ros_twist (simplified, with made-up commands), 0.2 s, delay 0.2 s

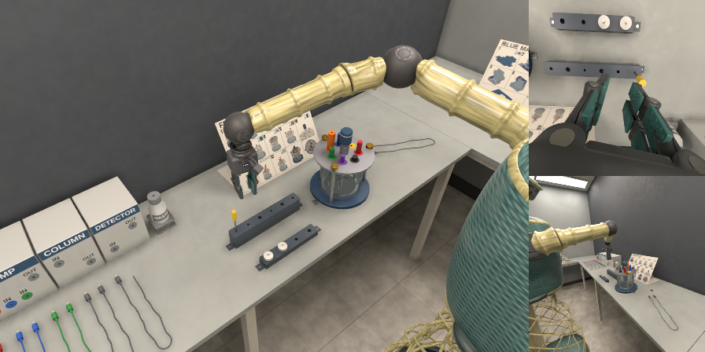R 737 312 235, -1 -1 -100, 23 97 -1, 31. Base. Camera -34 775 1112, 60 -42 -68, -59 -80 -3

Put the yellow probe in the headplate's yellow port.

twist: {linear: {x: -0.002, y: 0.070, z: -0.013}, angular: {x: 0.01, y: 0.01, z: 0.00}}
gripper: {position: 0.031}
cmd_vel: {linear: {x: 0.000, y: 0.000}, angular: {z: 0.00}}
